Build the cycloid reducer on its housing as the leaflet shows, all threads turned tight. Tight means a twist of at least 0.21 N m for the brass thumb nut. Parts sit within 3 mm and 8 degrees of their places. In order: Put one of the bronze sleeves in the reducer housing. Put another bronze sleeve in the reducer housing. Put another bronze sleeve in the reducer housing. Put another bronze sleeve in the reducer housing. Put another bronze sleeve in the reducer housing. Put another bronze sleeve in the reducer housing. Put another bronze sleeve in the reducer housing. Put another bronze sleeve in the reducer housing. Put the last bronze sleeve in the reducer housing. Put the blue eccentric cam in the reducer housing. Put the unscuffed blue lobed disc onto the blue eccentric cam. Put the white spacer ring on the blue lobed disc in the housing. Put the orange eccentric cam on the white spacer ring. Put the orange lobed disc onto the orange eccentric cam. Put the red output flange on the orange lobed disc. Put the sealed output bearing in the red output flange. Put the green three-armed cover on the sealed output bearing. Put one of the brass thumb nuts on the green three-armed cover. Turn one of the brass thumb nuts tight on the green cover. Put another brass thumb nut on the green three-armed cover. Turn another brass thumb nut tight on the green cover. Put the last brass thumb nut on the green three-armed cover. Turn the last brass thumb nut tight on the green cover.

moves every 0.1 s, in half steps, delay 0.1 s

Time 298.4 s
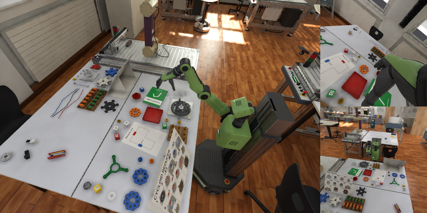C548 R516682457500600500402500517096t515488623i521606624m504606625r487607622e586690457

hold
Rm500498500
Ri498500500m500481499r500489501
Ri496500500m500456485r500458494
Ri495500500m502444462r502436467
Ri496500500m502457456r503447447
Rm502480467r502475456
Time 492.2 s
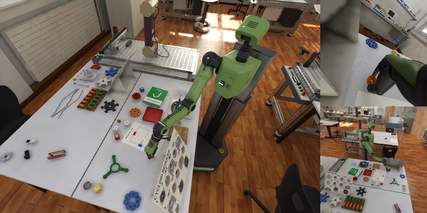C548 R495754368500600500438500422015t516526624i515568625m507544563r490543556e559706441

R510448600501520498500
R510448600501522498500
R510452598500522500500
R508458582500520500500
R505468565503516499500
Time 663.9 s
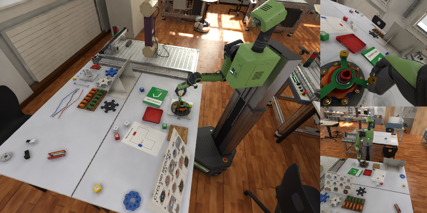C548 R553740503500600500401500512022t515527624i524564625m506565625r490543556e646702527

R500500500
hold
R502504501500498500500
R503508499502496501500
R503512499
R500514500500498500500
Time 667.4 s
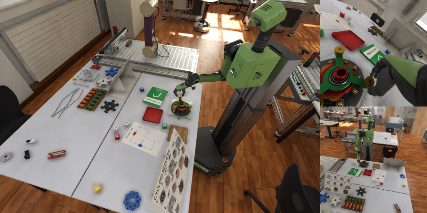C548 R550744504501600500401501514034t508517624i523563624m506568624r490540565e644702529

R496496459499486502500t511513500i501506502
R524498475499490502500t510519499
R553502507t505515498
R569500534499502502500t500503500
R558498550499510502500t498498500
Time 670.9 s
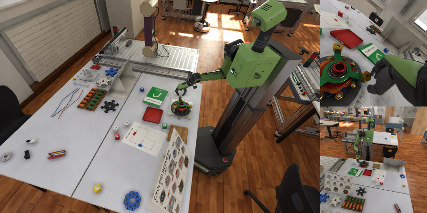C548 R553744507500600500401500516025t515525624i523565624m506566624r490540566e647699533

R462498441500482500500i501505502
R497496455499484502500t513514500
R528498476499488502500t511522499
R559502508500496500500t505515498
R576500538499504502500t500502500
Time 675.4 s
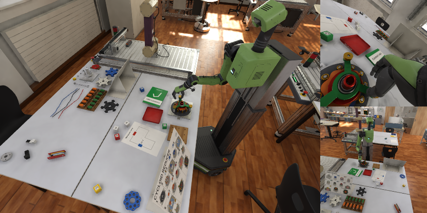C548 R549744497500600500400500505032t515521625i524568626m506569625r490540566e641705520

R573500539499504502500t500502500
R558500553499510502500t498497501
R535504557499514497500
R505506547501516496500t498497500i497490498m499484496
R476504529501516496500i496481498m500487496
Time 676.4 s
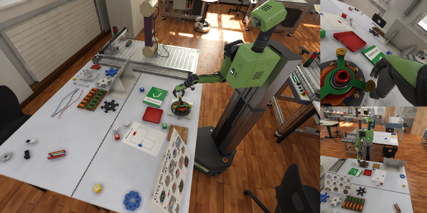C548 R549745502501600500401501511038t501513623i523565625m506569625r490540566e643703525

R524496475499490502500t520516501
R544498503500498500500t515519499
R559500530500504500500t504506499
R552500549499510502500t498499500
R534504554500512500500t495496500
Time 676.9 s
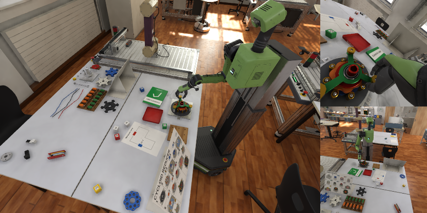C548 R557744501499600500400499506031t520529624i525571625m507579627r490540566e650702525

R506506542502514497500t496496501m499487497
R480504530501514496500i495485499m500489497
R454502501i496482498m500497499
R441500473500498500500i497487498m500501500
R447498453500490500500i500498500
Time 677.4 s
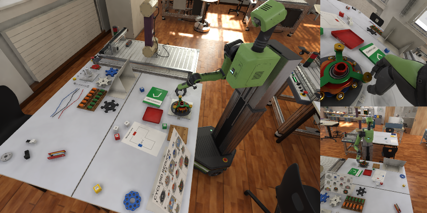C548 R553745507500600500401500515027t515524625i523566625m506567624r490540566e647699532

R468498450500486500500i501503501m500502501
R498498460499486502500t512511500i501505501
R521496476499490502500t519517500
R528498504506492502500t513519498
R523500530512490501500t503505499
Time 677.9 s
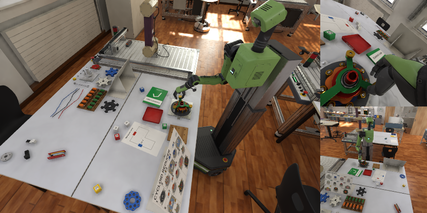C548 R551745498500600501400500505029t517525624i523568625m506569625r490540566e644704521

R514500533514486500500t498498500
R506500513517480499500t495495501
R500500500518474502500t494497501
R499500494518472502500t497498500
R502500497518472502500t499500500
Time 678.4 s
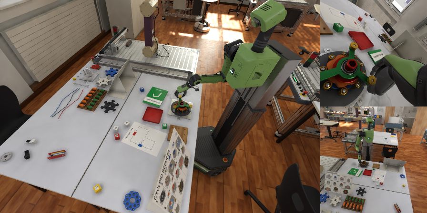C548 R554745503498599515401500488030t515524625i523569625m506569625r490540566e647702525

R502500497515474503500
R502502497511482502500
hold
hold
R500500500
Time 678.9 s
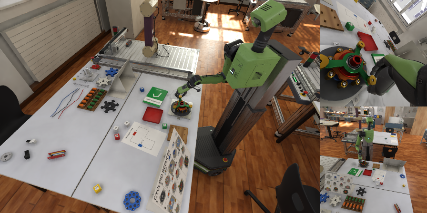C548 R554745503493597523404500472029t515524624i523569625m506569625r490540566e649702524

Rt500503500i500498500m500497500
Rt500505500i500495500m500495500
Rm500495500
Rt501500500i500495500m500495500
Rt501504499i500498499m500498499
Rt502520494i499491497m500492496r500500498
Rt504534487i498485495m499486493r500500497
Rt505540482i497481493m499483491
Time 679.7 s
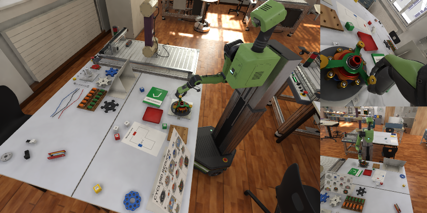C548 R554745503493597523404500473023t515527624i524565625m506564625r490540566e649702524

Rt505538483m499483492r500500497
Ri497480493r500500497
Rm500483492
R497498501496508499500r500500497
R497498501489518498500
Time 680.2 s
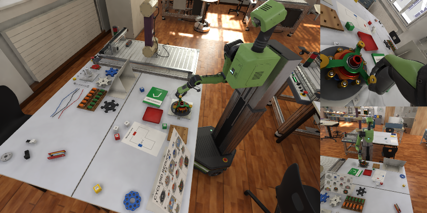C548 R554745503493597523404500473020t513529624i523564625m506563625r490540561e649702524

R499498502485524497500r500501497
R498498503485524497500
R498498503485524497500t509538483r500501498
R499498504485524497500
R499498504486524500500t511538482i497482493m498482492r500501498
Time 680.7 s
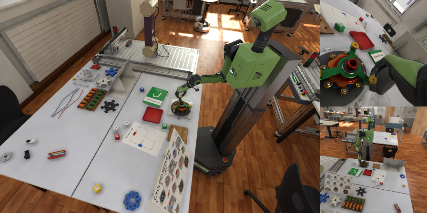C548 R554745503499599513400500491019t510529624i524563625m507564625r490541558e647702525

R499498504486524500500
R499498504486524500500t513538483r500501499
R499500504484524502500
R501500506484524502500t515538483
R501500506484522502500
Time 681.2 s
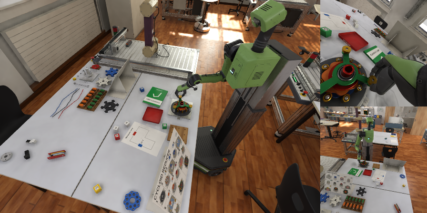C548 R554745503500600499401500511019t509529624i524563625m507564625r490542556e647701527

R501500506484522502500
R501500506486520503500t516538482
R502500504485520504500
R502500504485520504500t517538482
R502500504485518504500
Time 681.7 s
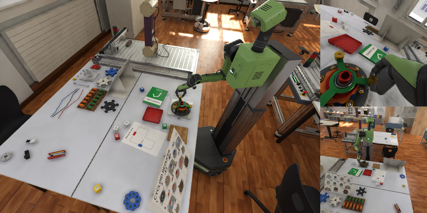C548 R554745503496599487404500528019t508530623i524563625m507565625r490543556e649700530

R502500504485516504500t519537482i497481492m499480491
R502500504491512503500
hold
R499500502t520537482i496479491m497478490
hold
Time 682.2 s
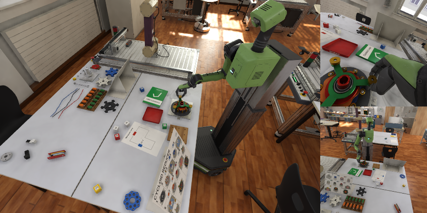C548 R554745503491597478407500537019t509531623i525564625m508566625r490543556e651698532

R501500498500500500500
hold
R498498496t519536482i493477490m500483493
hold
Rt516535484i493476490m500484493
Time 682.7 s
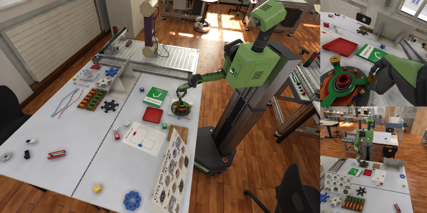C548 R555745504491597478407500537018t512531623i527565626m505563624r490543556e651698532

Rt504518494i498488496m500492497
Rt492499500i502500500m501500500
Rt491498500i503502500m501501500
Rt491497499i501503500m501502500
Rt494497499i501504500m500503500
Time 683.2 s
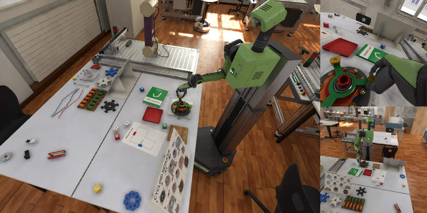C548 R554745503491597478407500537022t518529624i527566626m504565625r490543556e651698532

Rt497493500i499507500m501508500r500499503
Rt500493501i498505500m501509501r500499505
Rt502495501i497502500r500499506
R500500500m501501501r500499506
Rt502500500m501498500r500499505
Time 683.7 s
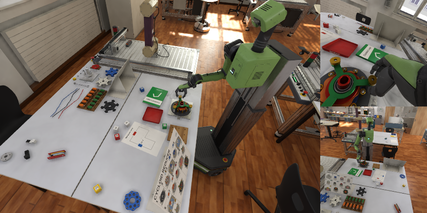C548 R554745503491597478407500537037t513521624i525573626m506574625r490541560e651698532

hold
hold
Rr500500501
R500498500
R497486501500502500500
R493470500501504498500
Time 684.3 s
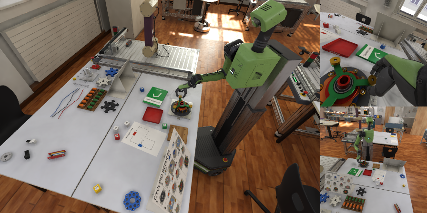C548 R554744503491597478407500538036t515521624i524572626m507572625r490540566e651698532

R476452496507502497500
R458438491512498496500
R442430486516494494500
R436428484517490492500
R433428485519486493500
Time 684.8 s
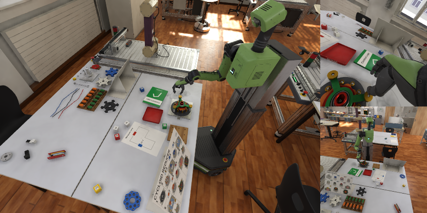C548 R545730502494599487407500536036t515521624i524572626m507572625r490540566e639702529

R435430486519482493500
R443442488515482496500
R456454490512486496500
R477476494507492497500
hold
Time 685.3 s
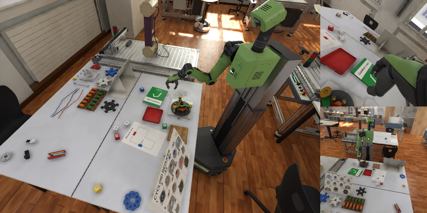C548 R531716499500600499403500523036t515521624i524572626m507572625r490540566e615706518

R502500501
hold
hold
hold
hold
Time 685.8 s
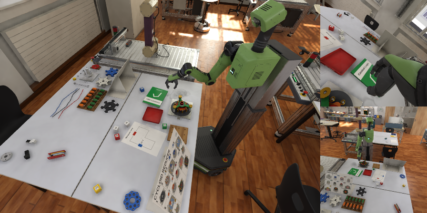C548 R531715499500600500403500523036t515521624i524572626m507572625r490540566e613705518

hold
hold
hold
hold
hold
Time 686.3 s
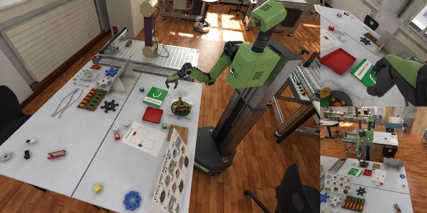C548 R531715499500600500403500523036t515521624i524572626m507572625r490540566e613705518

done
